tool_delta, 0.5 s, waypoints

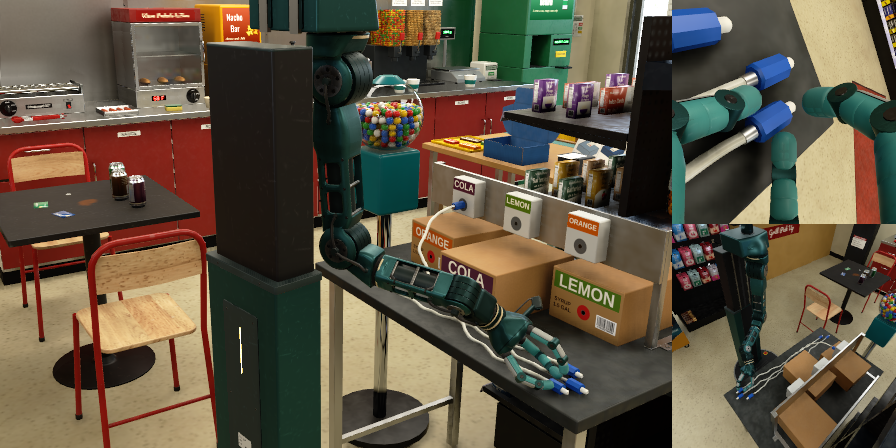R 435 706 1232, 69 54 -49, -35 -34 -87, 31, tips 0 -26 152, 20 11 151, -20 11 151. Base. Camera 739, 0 31 95, 100 0 0

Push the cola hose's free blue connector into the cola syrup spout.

R495499505500500500508t500497501i505503502m495503502 B500500500
